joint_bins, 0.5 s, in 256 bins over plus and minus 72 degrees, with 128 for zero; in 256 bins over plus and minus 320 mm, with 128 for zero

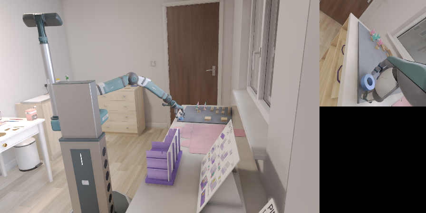R joints 56 68 62 7 -12, 489 -624 29, -3 -16 -99, 68 -73 10, 36, tips 15 11 124, 15 82 125, 7 43 75. Torso joints 649. Base. Camera -1364 -687 669, 95 13 -28, 12 -99 -5

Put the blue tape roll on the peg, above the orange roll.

128 128 128 128 128 25 128 132 128 128 123 128 128 128 128 128 128 128 128
